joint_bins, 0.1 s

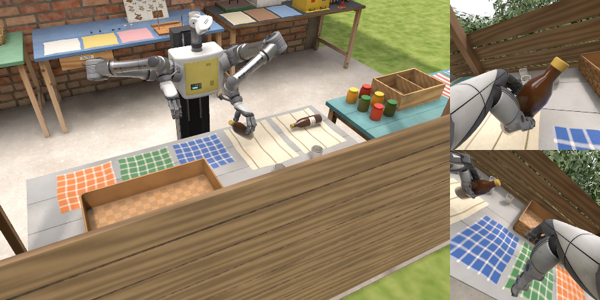R joints 84 97 -53 130 -91 79 -123, 452 -280 242, 0 0 -100, 100 0 0, 104, tips 9 -10 133, 25 112 135, 7 113 135, -11 113 131. L joints 116 40 -102 106 -122 71 -44, 648 8 152, 36 -26 -90, -85 -48 -20, 51, tips 13 -16 134, 25 -81 135, 7 -84 136, -11 -84 131. Torso joints 564. Base. Camera 1933 -683 1188, -71 33 -62, 42 91 0

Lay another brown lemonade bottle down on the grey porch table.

128 128 128 128 128 128 128 255 128 128 128 128 128 128 128 128 128 128 128 128 130 131 125 130 132 128 115 88 128 128 128 128 128 128 128 128 128 128 128 128 128 128 128 128
